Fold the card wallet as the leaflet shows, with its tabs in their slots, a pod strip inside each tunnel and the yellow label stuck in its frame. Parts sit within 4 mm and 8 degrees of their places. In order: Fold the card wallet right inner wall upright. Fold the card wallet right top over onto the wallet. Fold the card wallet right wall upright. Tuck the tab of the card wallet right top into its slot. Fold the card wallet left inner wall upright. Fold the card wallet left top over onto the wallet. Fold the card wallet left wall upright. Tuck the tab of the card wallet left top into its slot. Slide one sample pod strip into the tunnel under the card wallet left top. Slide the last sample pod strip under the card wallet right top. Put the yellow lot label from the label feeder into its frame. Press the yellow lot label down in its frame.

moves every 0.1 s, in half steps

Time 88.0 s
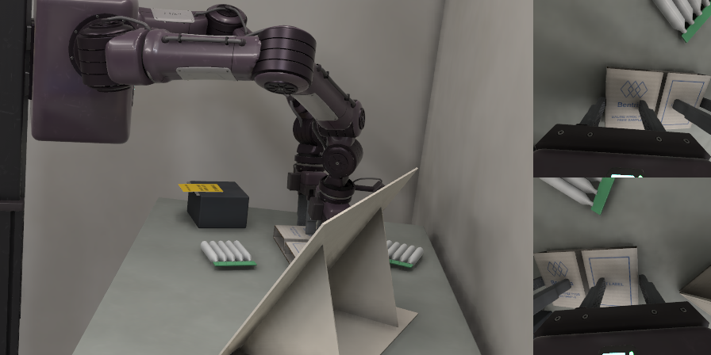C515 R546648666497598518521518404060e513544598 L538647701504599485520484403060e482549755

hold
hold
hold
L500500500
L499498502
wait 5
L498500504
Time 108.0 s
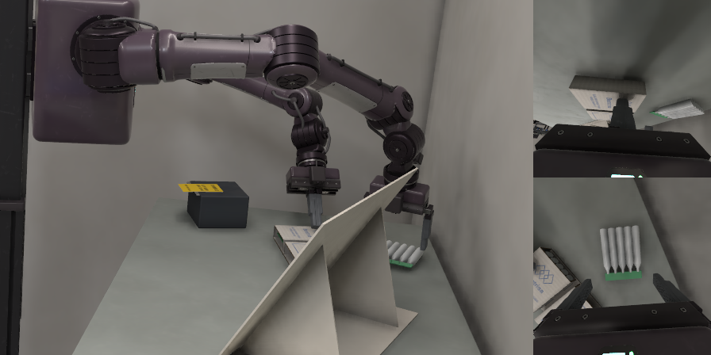C515 R582640677508598519593500462110e516545624 L544645702513578439598500520000e468572775

hold
R501518498500500500494
R501536498
R500542500e500544520
R500536500
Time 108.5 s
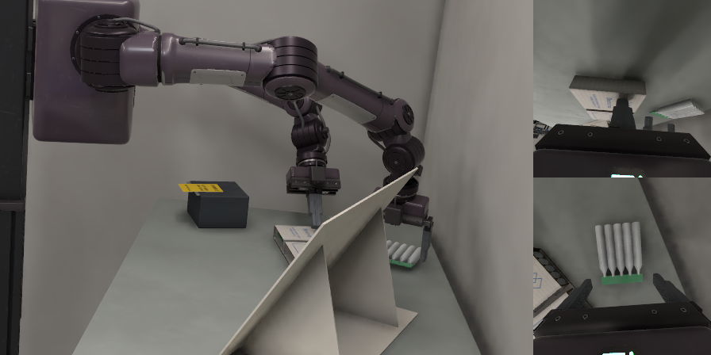C515 R582647678508598519593500462108e516550626 L544645702513578439598500520000e468572775

R498534499
R498528499
R496518498
hold
hold
R498498499500500500466
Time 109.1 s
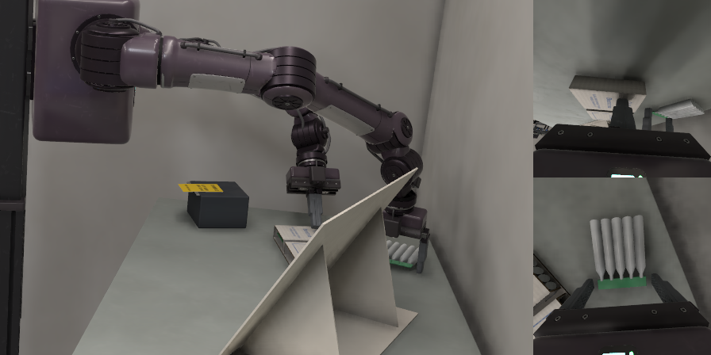C515 R582653677508598519593500462104e516555628 L544645702513578439598500520000e468572775

hold
hold
R496500498
hold
hold
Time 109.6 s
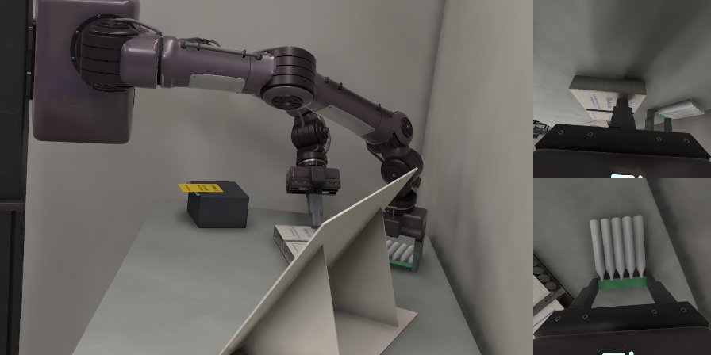C515 R582653678508598519593500462084e516555628 L544645702513578439598500520000e468572775

hold
hold
R496476498
R496450498500502500500
R490424498501508498500
R474418495500516500500
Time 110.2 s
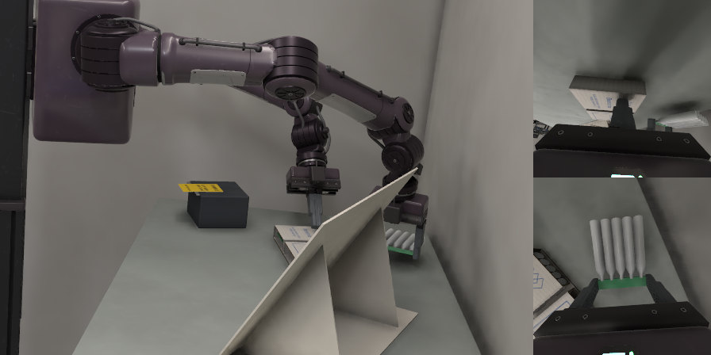C515 R582643677509598519592499460083e516548624 L544645702513578439598500520000e468572775

R446432488499526502500
R415456483499532502500
R394478478500532500500
R383492477500532500500
R378498477500534500500
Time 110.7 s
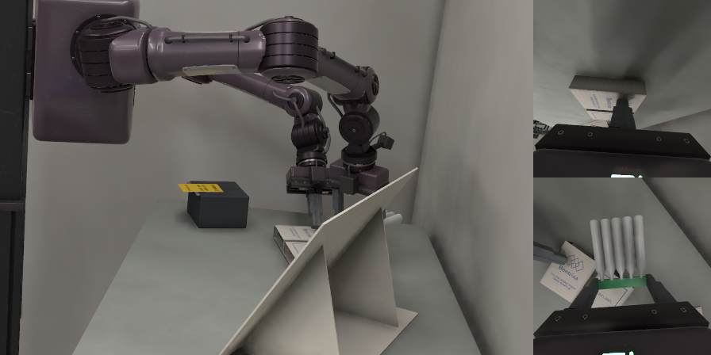C515 R558633673514598515577499436083e513540601 L544645702513578439598500520000e468572775

R378500477501534503500
R377502476501532503500e486502458
R375502476499532502500e488498468
R377502476499534502500e493500486
R378502477499534502500e498502495
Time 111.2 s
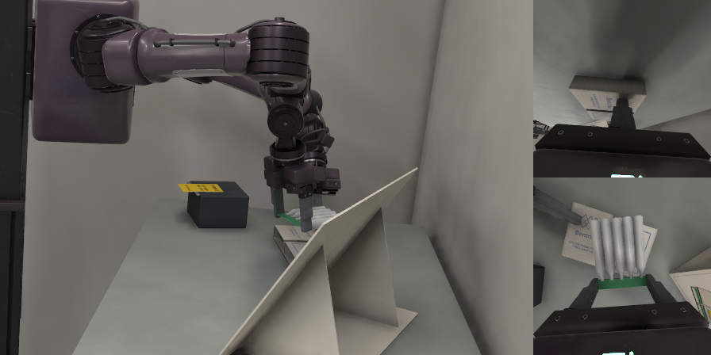C515 R525633666518598510552499415083e509541590 L544645702513578439598500520000e468572775

R380504478500532500500e503502508
R387516479500532500500e509488528
R413548482499532502500e518504543
R446576488499530502500e522538548
R478582494499522502500e517550534
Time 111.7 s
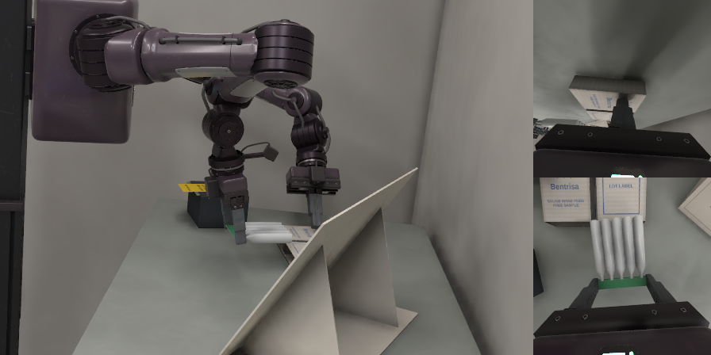C515 R500642661520598504525499403083e512543597 L544645702513578439598500520000e468572775

R501568498500512500500e509554513
R504538500
hold
hold
hold
hold
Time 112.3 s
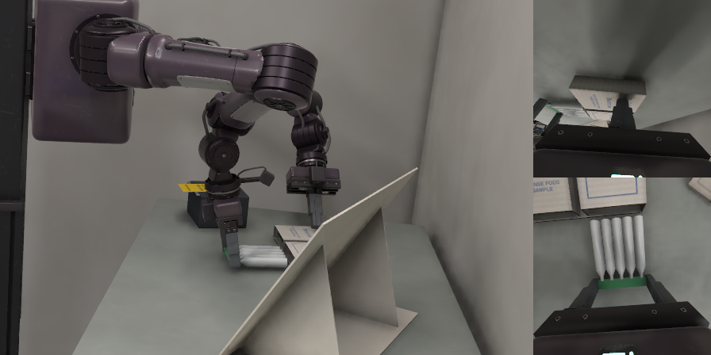C515 R500652661520598503519499402083e513550599 L544645702513578439598500520000e468572775

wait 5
R500498500
hold
hold
R499500502
hold
R505498502
R513498506
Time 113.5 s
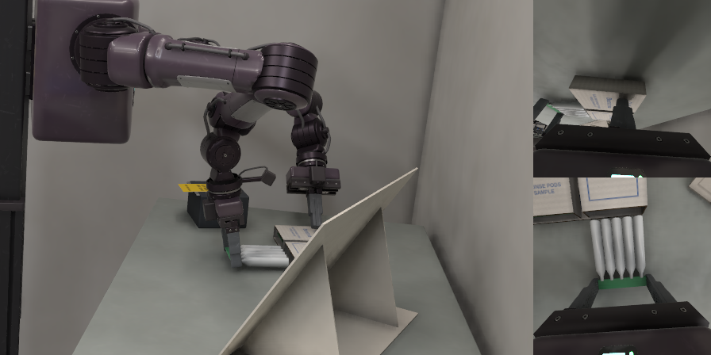C515 R501652662520598503519499402083e513550599 L544645702513578439598500520000e468572775

R517498506503502499500
R520498505
R522498504
R522498506
R514498504
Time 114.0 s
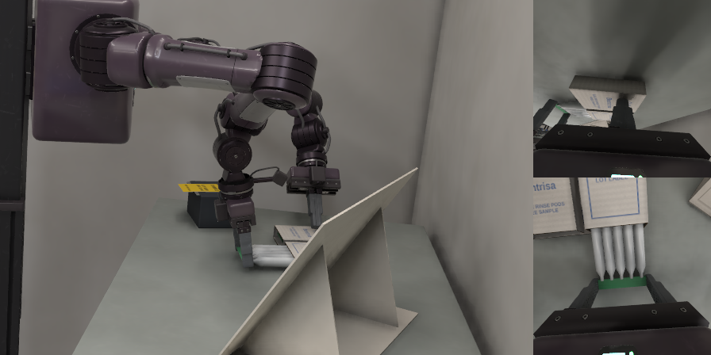C515 R507651663520598504519500402083e513550598 L544645702513578439598500520000e468572775

hold
hold
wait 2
R524500505
R550500510
R559498511
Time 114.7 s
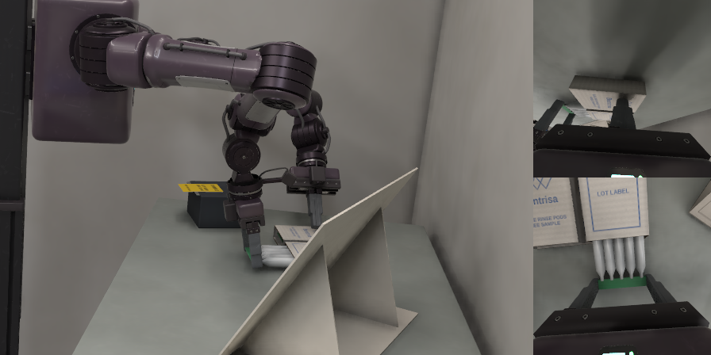C515 R512652664520598504519500402083e513550597 L544645702513578439598500520000e468572775

R557498511
R549500509
R538502509500500500514
R520500505
hold
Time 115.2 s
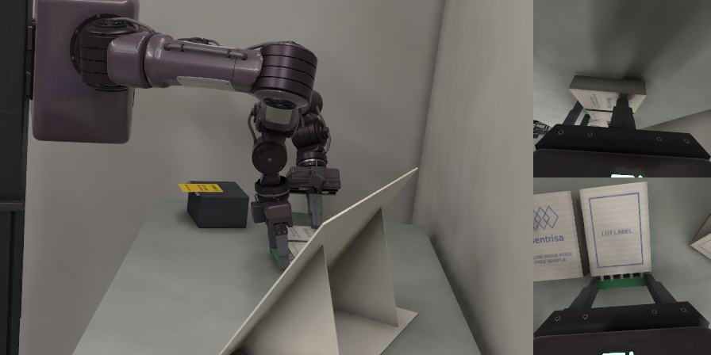C515 R524652666520598504519500402089e513550598 L544645702513578439598500520000e468572775

R500500500
R498500499500500496500
R486500496502500486500
R472500494504500478500e503500503
R466502493504500471500
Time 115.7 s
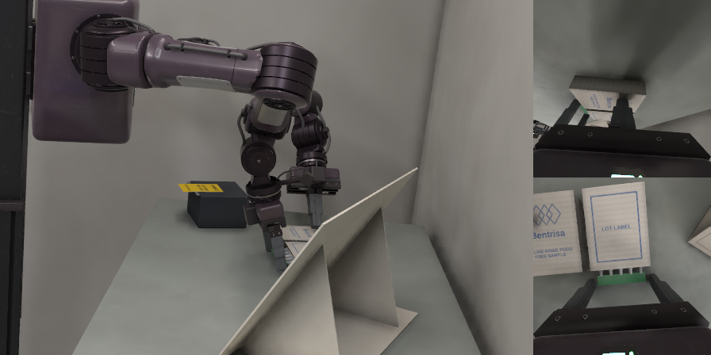C515 R521652666529596505519499402097e513550598 L544645702513578439598500520000e468572775

R469500495504498471500
R479500497503498484500
R492500498501500494500
hold
R500498500500500500460
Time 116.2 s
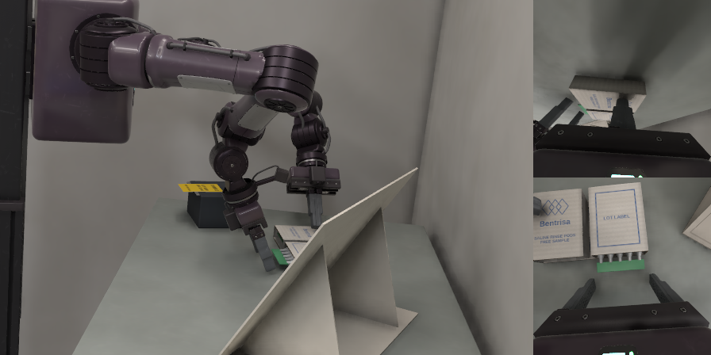C515 R517652665542590507519499402097e514551601 L544645702513578439598500520000e468572775

R500498500500500500460
R500498500500500500460
R498500499500500500460
R500500500500500500473
hold
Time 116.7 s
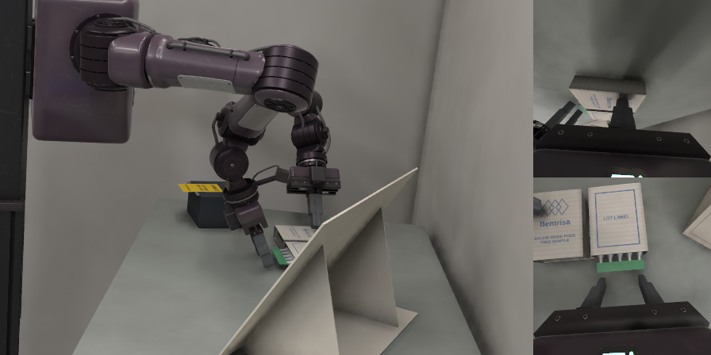C515 R517652665542591507519499402057e514551600 L544645702513578439598500520000e468572775

hold
hold
R502498501
R515498505
R530500507
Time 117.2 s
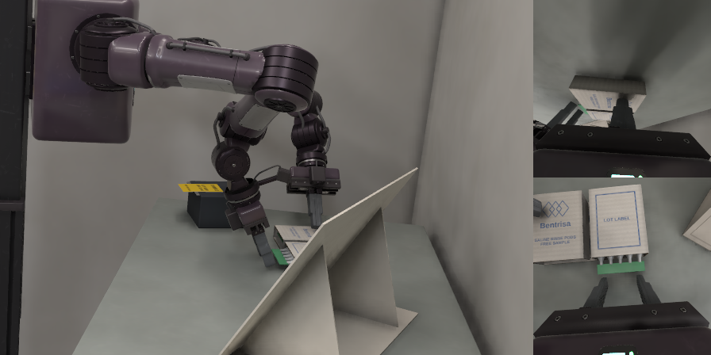C515 R519652665542591507519499402052e514551600 L544645702513578439598500520000e468572775

R537500506
R534498507
R528498506
R520500505
R511500501
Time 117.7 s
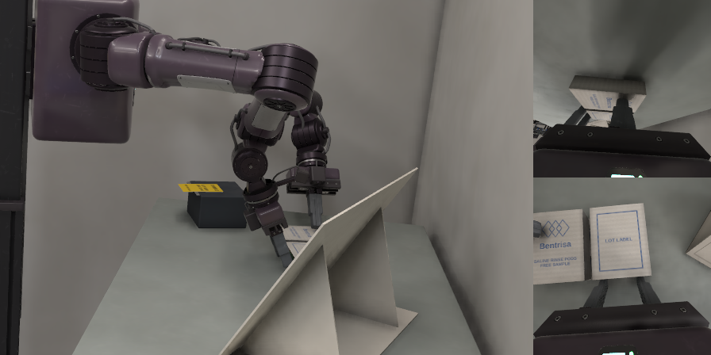C515 R527652667542591507519499402052e513551599 L544645702513578439598500520000e468572775

hold
hold
hold
R481478498 L496486505
R465456499502502501478e496476498 L496464514505496504500
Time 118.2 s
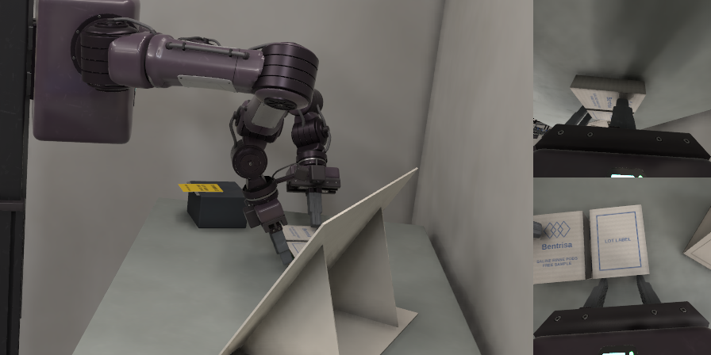C515 R525649667542591508519499402052e513550599 L544643703512579440598501521000e468572775

R469440514510504502500e496468494 L504454544506480507500
R480430535517504501500 L504466577509464515525
R493418558527508504500 L511478606513452519500
R505412575532510506500 L515490621514444522500
R508410583537510506500 L518492629511440520500e484480521
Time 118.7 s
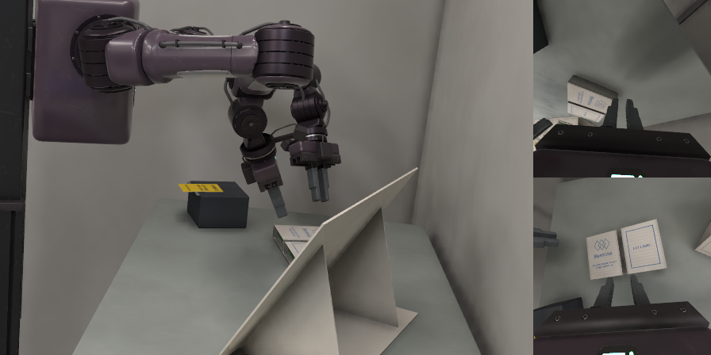C515 R523628681540588525512522403030e511542596 L547636728521587455580511559020e463567782

R502416587539510507500 L518492629510438518500
R487432591539510507500 L516492628510436516500
R471450597538510509500e510506527 L514490627509436513500
R452470601538508509500e515514544 L514490627508436510500
R437486603538508509500e516526551 L516490628507436508500
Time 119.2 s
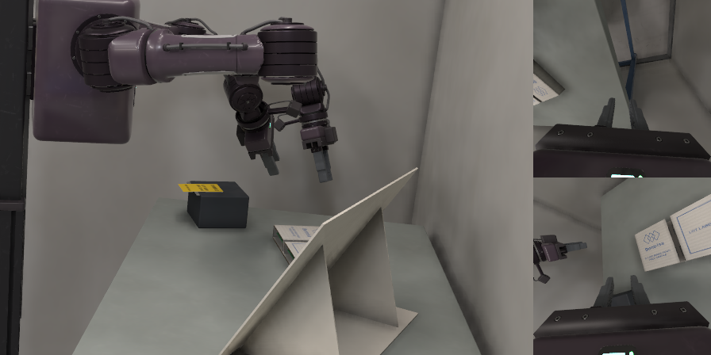C515 R516614707537577552501555417030e513541601 L552634764530593478530513595025e458562787

R424496595539508511500e517540554 L516490628507436503500
R414498586538508513500e513544554 L514488619506440501500
R402500574538506513500 L505492571503462499500
R394502564538506513500 L500496520
R390502557538506513500
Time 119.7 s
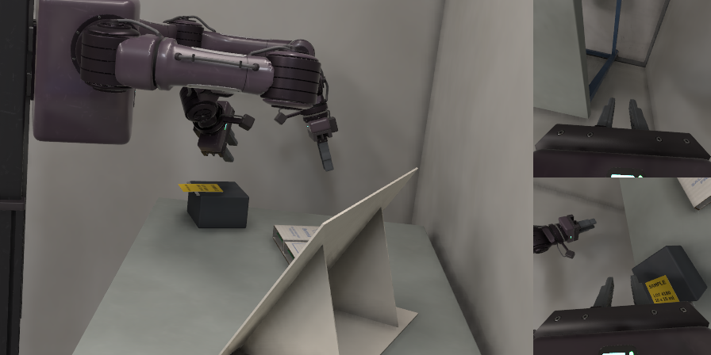C515 R491614730533559574487580442030e516554616 L555633785535593492495511599025e457561788

R395502551534504511500e498540558 L500498496502500501500
R435502527521502507500 L499498497
R477500507
hold
hold
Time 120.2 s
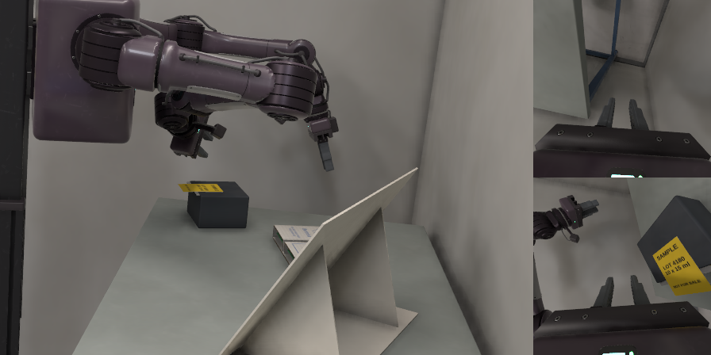C515 R480614735532551580482586452030e516560625 L555633785534594492495510599025e457561788

hold
hold
L495496496
R498500495 L496496494
L496496494
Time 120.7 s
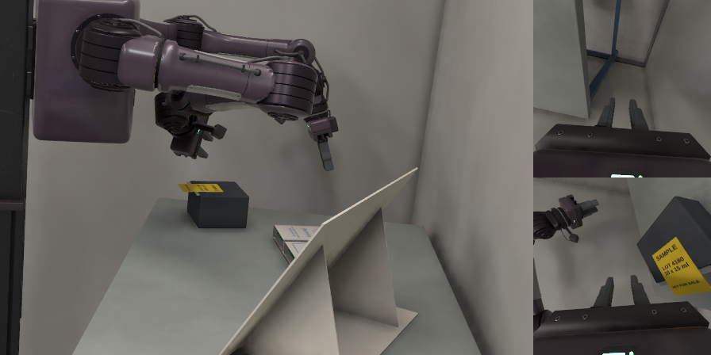C515 R480615735531551580482586452030e516559624 L555632784534594492495510599025e457561788

hold
hold
hold
B499501497
B496504490
B492509480
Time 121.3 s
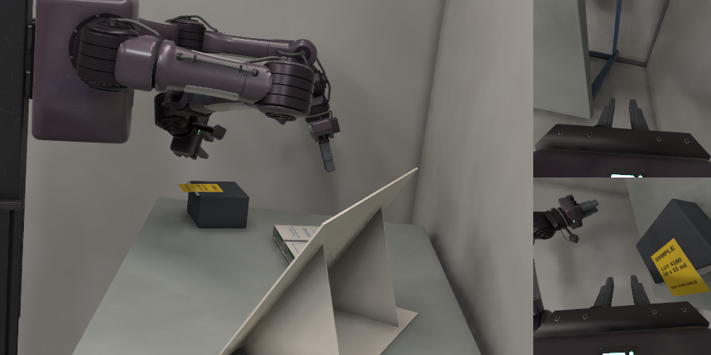C515 R480615734533551579481586453030e514559624 L556633782534594492497510599025e457561788

B487514469
B483518460
B481522451
B478526444
B475529437
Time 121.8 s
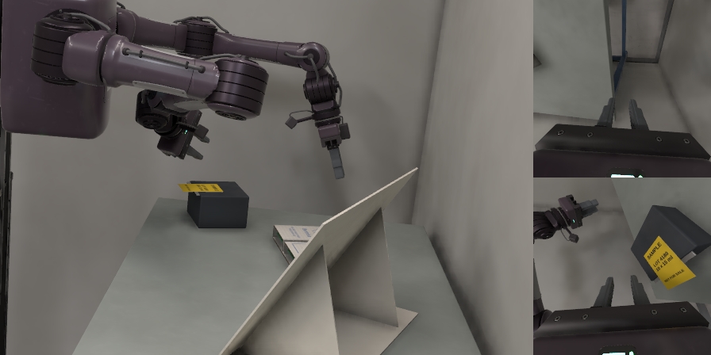C515 R478615730547551572473586457030e494560616 L561632764532594486515510598025e465561787

B473531431
B472534426
B471535423
B470536421
B470537421
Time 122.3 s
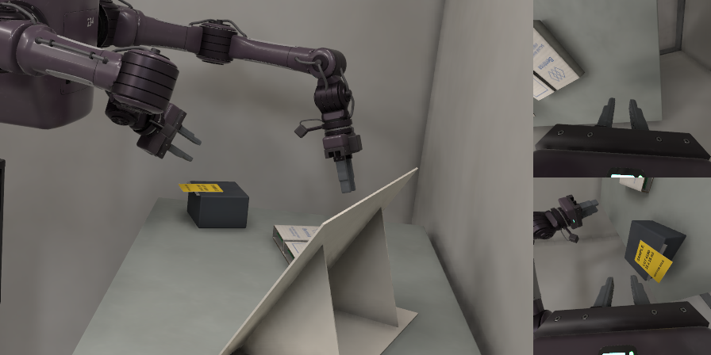C515 R473615724565551556462586466030e457559609 L562632732526594477542510590025e477561782

B471536422
B471535424
B472533428
B474531432
B476528438
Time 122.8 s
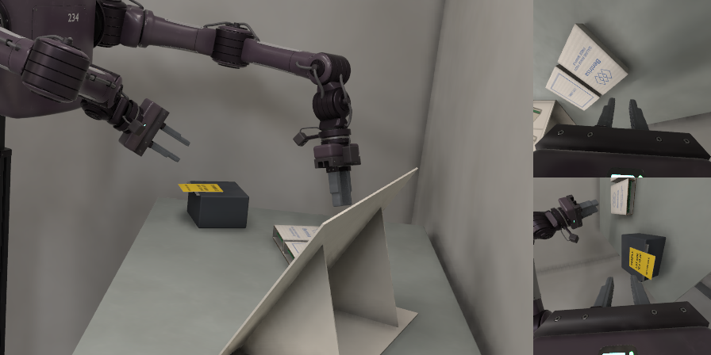C515 R467614719578551536454586478030e420559614 L555632703519594471565510575025e487561774

L498498499 B478525445
B482521453
B485517462
B489512472
B493508482
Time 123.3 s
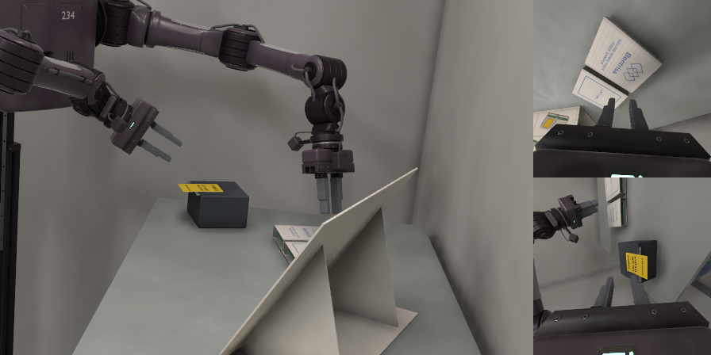C515 R464614718583551524451586485030e399559622 L549632688515594468576510564025e492561768

B497504491
hold
hold
hold
hold
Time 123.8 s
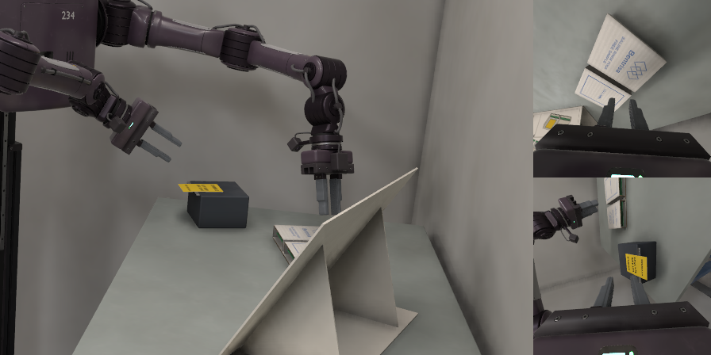C515 R464615717583551523451586486030e397559622 L548632687514594468576510564025e493561768

R498522505500498500500
R500542509500496500500
R500530504
R497510501
hold
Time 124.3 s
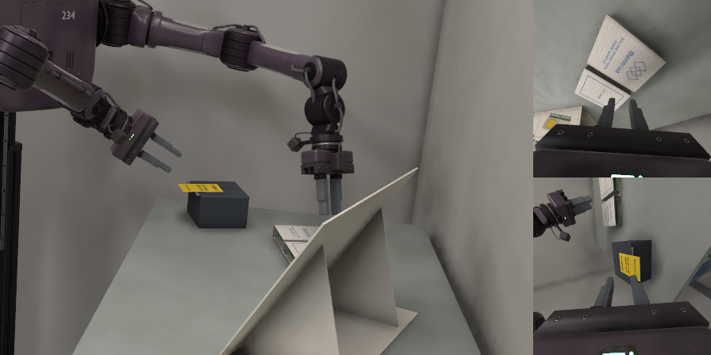C515 R464621719582551524451586485030e399558624 L548632687514594468576510564025e493561768

hold
hold
hold
hold
R501522498
R503546497
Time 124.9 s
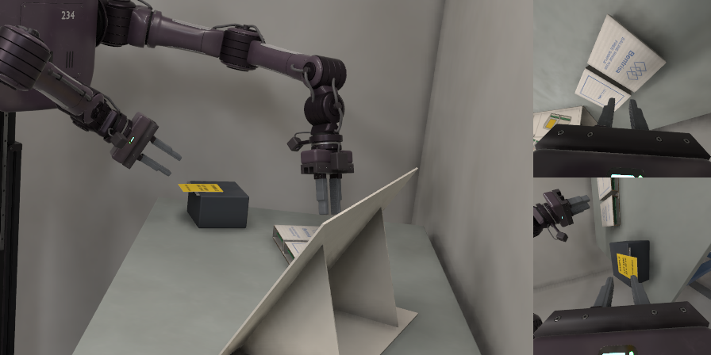C515 R465624718582551524451586485030e400558625 L548632687514594468576510564025e493561768

R505552498e524494524
R507542499
R513526501
R517512506
R521504507
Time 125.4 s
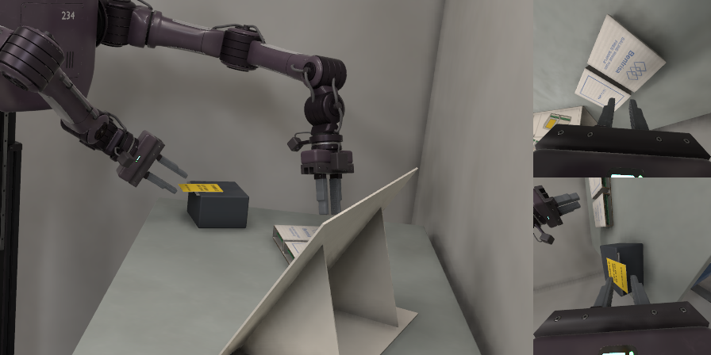C515 R469632719583551524451586485030e405558630 L548632687514594468576510564025e493561768

R519500507
R512498503
hold
hold
R496498500500500500470
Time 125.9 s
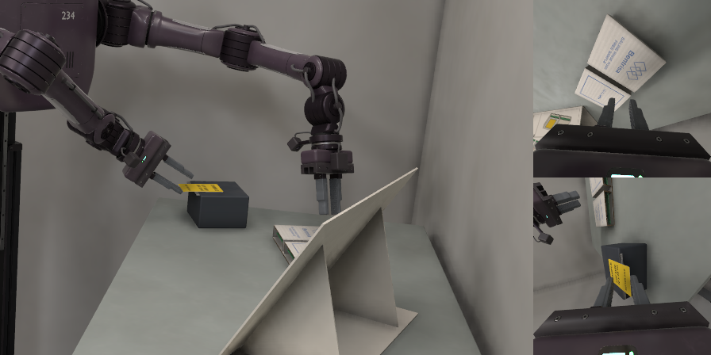C515 R471632720582551524451586485030e405560631 L548632687514594468576510564025e493561768

hold
hold
R498500499
hold
hold
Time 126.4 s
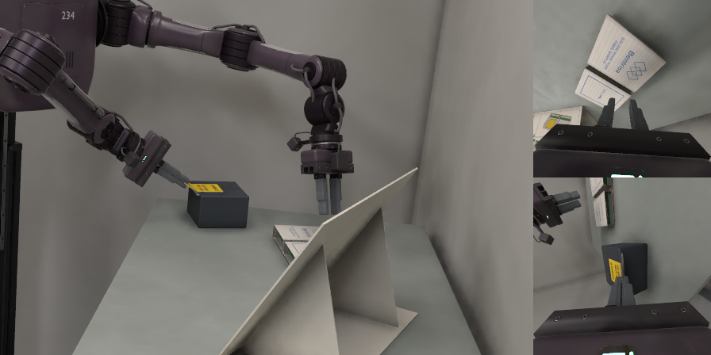C515 R472632720583551525451586485000e405560631 L548632687514594468576510564025e493561768

hold
hold
R490476498
R484452497
R480440495e479486475
R483442494
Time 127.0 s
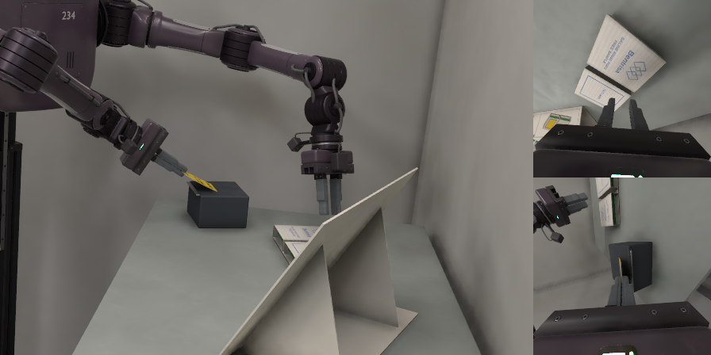C515 R469624719582551525451586485000e402558627 L548632687514594468576510564025e493561768

R493448490
R510458483
R539476467500502500500
R566492453
R585506440501504498500e493488490
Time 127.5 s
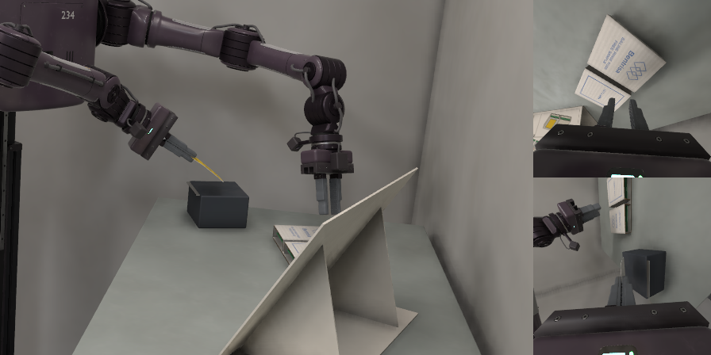C515 R477616712583551524451586485000e397556622 L548632687514594468576510564025e493561768

R594512433501504498500e501488498
R597514432500504500500
R597514432500504500500
R597514432500504500500e516508514
R595514431e521508521
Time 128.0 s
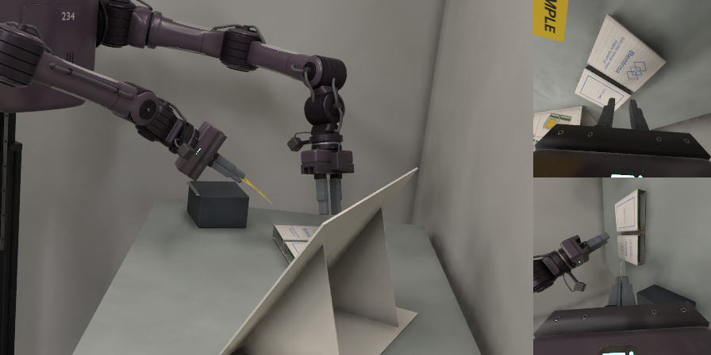C515 R504620693583551520451586487000e399556624 L548632687514594468576510564025e493561768

R595516431500504500500e527514528
R597518432e533518537
R596514434499504497500
R591516436499506497500
R572526449500504500500
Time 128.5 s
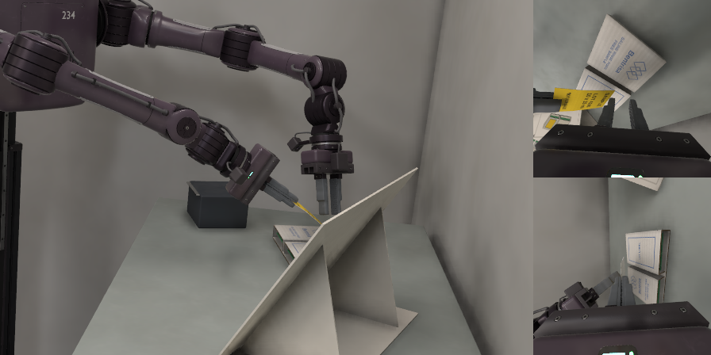C515 R532625675584551517451586489000e407561634 L548632687514594468576510564025e493561768

R546532466
R518520484
hold
hold
hold
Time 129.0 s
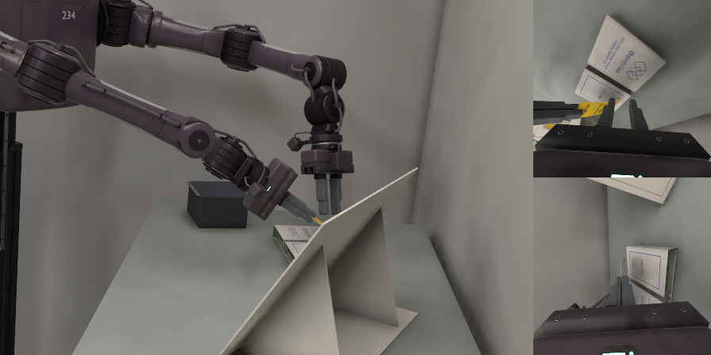C515 R538629670584551517450586489000e410565639 L548632687514594468576510564025e493561768

R497500501
hold
hold
hold
hold
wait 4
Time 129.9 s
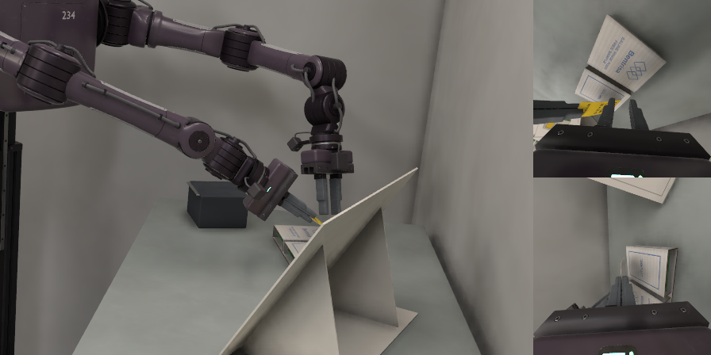C515 R538629670584551517450586489000e411565639 L548632687514594468576510564025e493561768

R495510496
R495524491500502500500
R494528493
R494522495 L497500497500500500475
R490522498 L501506474
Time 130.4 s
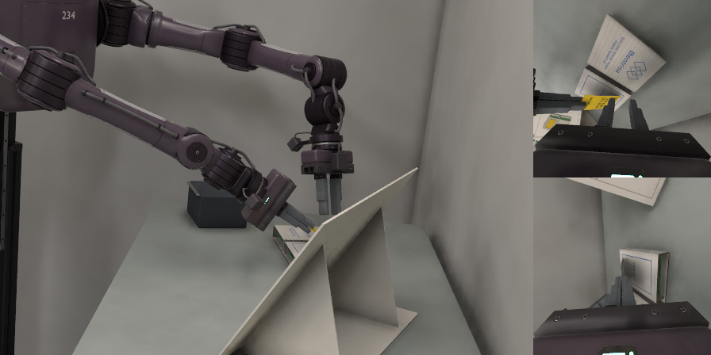C515 R538635669584551516450586489000e411569641 L548632687514594468576510564025e493561768

R488520497 L505514452500498500500
R489518495 L508518440501496498500
R491516496 L508518444501496498500
R492512498 L506522459
R491508500 L502528477
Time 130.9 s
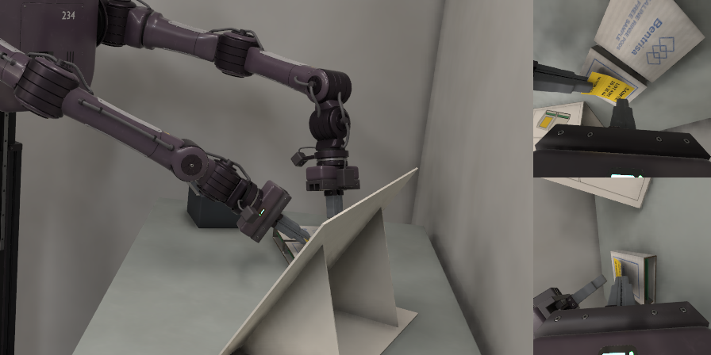C515 R536640668584551516450586490000e410572641 L551638673515594469575510565000e490562749

R493504501 L498530490
L496528498
L493522501
L492518503
L495510502
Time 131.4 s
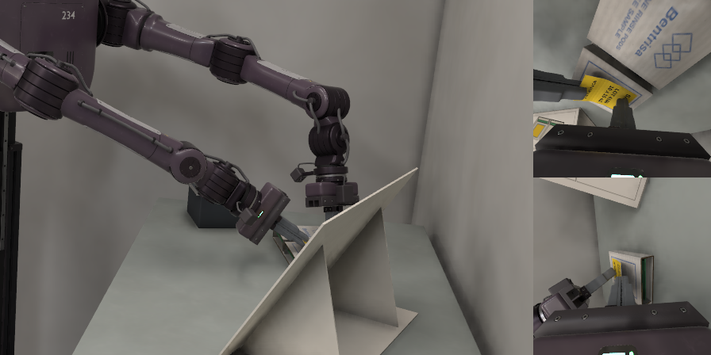C515 R536641668585551516450586489000e410572641 L551645672515594469575510565000e489565745

hold
hold
R496498500500500500514
R496498500500500500512
hold
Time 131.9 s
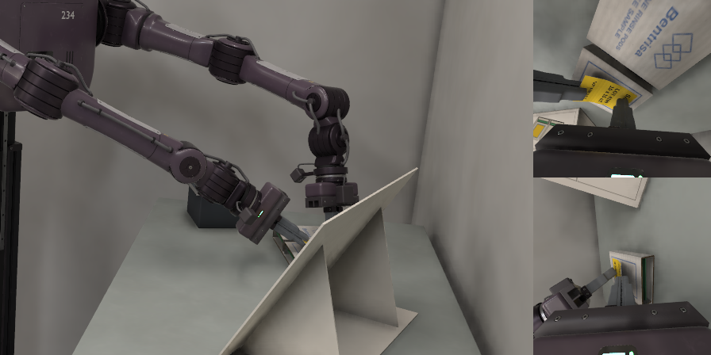C515 R536641668585551515450586489000e410572641 L551645672515594468575510565000e488565745

hold
hold
hold
R496498500
R484498497e496494489
